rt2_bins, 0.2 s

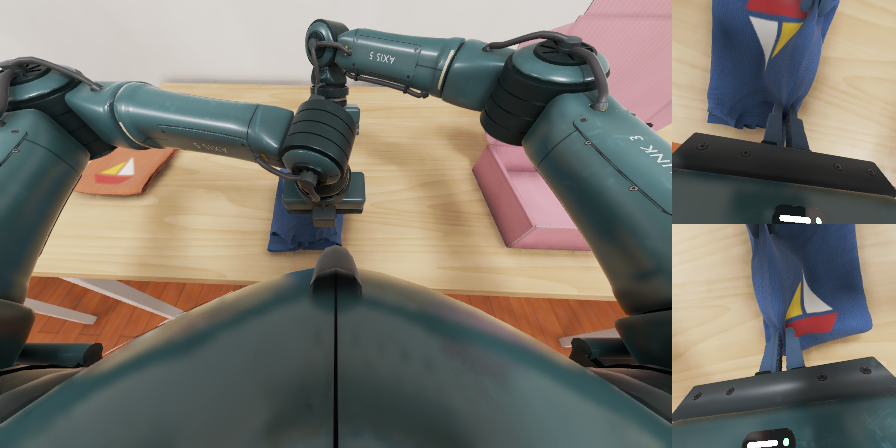R 486 12 837, -31 0 -95, 0 100 0, 7. L 352 17 837, 31 0 -95, 1 -100 0, 7. Base. Head 0 55. Camera 101 0 1168, 57 0 -82, 0 -100 0

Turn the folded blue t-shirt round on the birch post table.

0 128 127 119 128 128 128 240 128 127 119 128 128 128 242 128 128 128 128 128
